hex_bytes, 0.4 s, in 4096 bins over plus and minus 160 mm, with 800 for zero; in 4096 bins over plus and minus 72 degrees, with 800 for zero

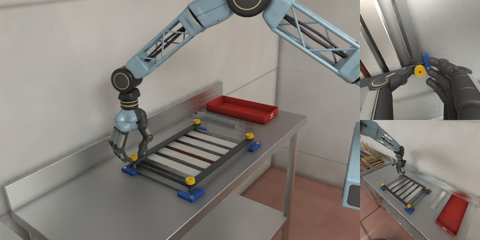R -196 596 1092, -3 100 -2, -84 -4 -54, 36, tips 0 -31 176, 30 27 178, 0 28 178, -30 28 178. Camera 665, -2 40 92, 100 5 0

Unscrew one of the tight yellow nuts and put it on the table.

8148057FB8047D3C86C3B800800800800800800800800800800800800
